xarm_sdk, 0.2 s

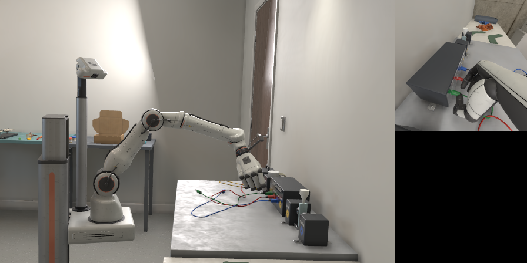R 768 -198 50, 46 -6 -88, -27 -96 -8, 10, tips 24 44 155, 25 89 157, 9 62 105, -14 57 93, -31 56 83. Base. Camera 13 -1872 507, 24 96 -11, 97 -24 3
arm.set_servo_cartesian([767.9, -197.6, 50.4, -175.1, -27.4, -17.8])
arm.set_gripper_position(61)
arm.move_thumb(24.2, 44.3, 154.9)
arm.move_index(24.7, 88.9, 156.9)
arm.move_middle(9.2, 62.1, 104.6)
arm.move_ring(-13.9, 57.1, 93.0)
arm.move_little(-30.6, 55.9, 83.3)
base.move(0.0, 0.0, 0.0)

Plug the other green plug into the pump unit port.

arm.set_servo_cartesian([738.1, -188.7, 68.5, -175.1, -27.3, -13.8])
arm.set_gripper_position(60)
arm.move_thumb(23.5, 43.9, 154.9)
arm.move_index(24.9, 89.1, 156.5)
arm.move_middle(9.1, 62.2, 104.3)
arm.move_ring(-13.9, 57.1, 94.0)
arm.move_little(-29.8, 55.6, 84.6)
